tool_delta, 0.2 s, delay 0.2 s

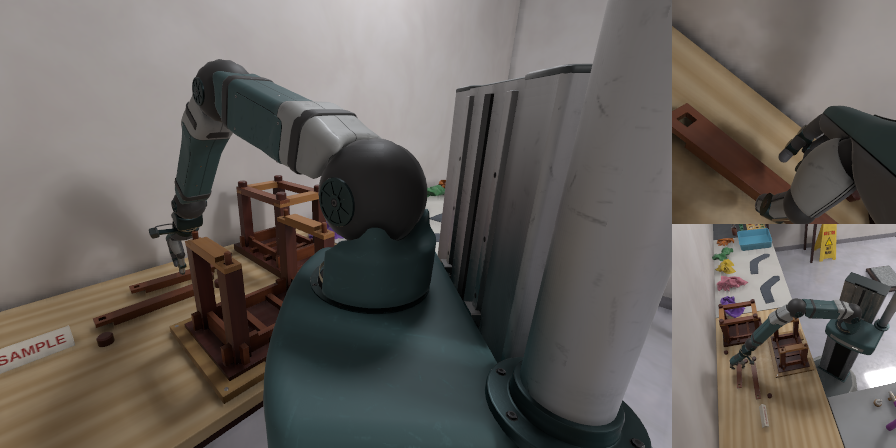R -451 422 839, -4 100 -3, -63 0 77, 26, tips 15 18 124, 15 76 125, 7 43 74. Base. Camera 1267, 0 33 94, 100 0 0

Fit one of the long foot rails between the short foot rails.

R500500522500500500501t500500500i500500500m500500499 B500500500
